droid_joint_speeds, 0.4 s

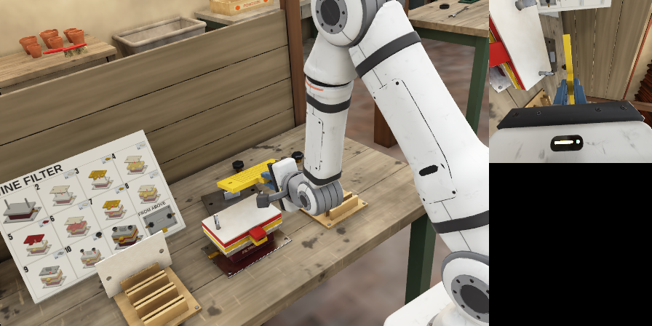R joints 85 32 139 7 -62 -92, 86 -546 199, -2 -94 -33, 1 -33 94, 11. Torso joints 565. Base. Camera 498 213 771, -37 -78 -52, -86 49 -14

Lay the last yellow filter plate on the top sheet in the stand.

[-0.26, 0.55, 0.08, 0.08, -1.16, 0.14, 1.00, 0.000, 0.000, 0.000, 0.000]
